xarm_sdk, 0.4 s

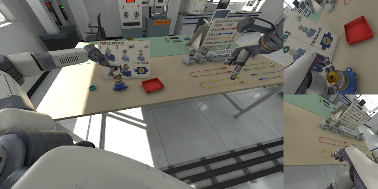R 593 -196 1138, 0 0 -100, 100 0 0, 96, tips 15 -12 123, 21 106 124, 4 106 125, -13 107 122, -28 104 102. L 569 401 946, -1 1 -100, -92 39 1, 36, tips 15 -21 124, 24 -73 125, 6 -73 125, -10 -40 66, -21 -39 60. Head 22 49. Camera 122 29 1373, 61 25 -75, 37 -93 0
right.set_servo_cartesian([593.1, -195.5, 1137.8, -180.0, 0.0, 90.0])
right.set_gripper_position(850)
right.move_thumb(14.9, -12.0, 123.1)
right.move_index(21.1, 105.6, 124.2)
right.move_middle(4.0, 106.3, 125.3)
right.move_ring(-12.5, 106.7, 121.6)
right.move_little(-28.1, 104.4, 102.2)
left.set_servo_cartesian([569.0, 401.3, 945.9, 179.4, 0.2, -112.7])
left.set_gripper_position(322)
left.move_thumb(14.5, -21.4, 124.0)
left.move_index(23.8, -73.1, 125.1)
left.move_middle(6.1, -72.6, 125.5)
left.move_ring(-9.9, -40.2, 66.2)
left.move_little(-21.1, -38.7, 59.9)
head.move(21.9, 48.8)

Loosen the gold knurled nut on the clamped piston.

right.set_servo_cartesian([593.2, -195.6, 1137.8, -180.0, 0.0, 89.9])
left.set_servo_cartesian([569.9, 402.0, 946.4, 179.5, 0.2, -152.7])
left.move_thumb(14.6, -21.2, 124.1)
left.move_index(23.8, -73.2, 125.0)
left.move_middle(6.1, -72.5, 125.5)
left.move_ring(-10.0, -40.3, 66.2)
left.move_little(-20.8, -39.1, 59.7)
